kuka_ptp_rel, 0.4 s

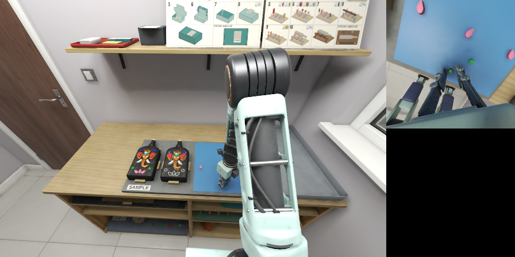R joints -14 35 -16 128 28 20 -66, 399 -1 42, 0 0 -100, 64 -76 0, 27. Torso joints 387. Base. Camera 5 139 734, 77 4 -64, 5 -100 0

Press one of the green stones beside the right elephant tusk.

PTP_REL {A1 -0.74, A2 -0.17, A3 -0.77, A4 -0.27, A5 -0.48, A6 0.90, A7 0.66}
GRIP(23.8)
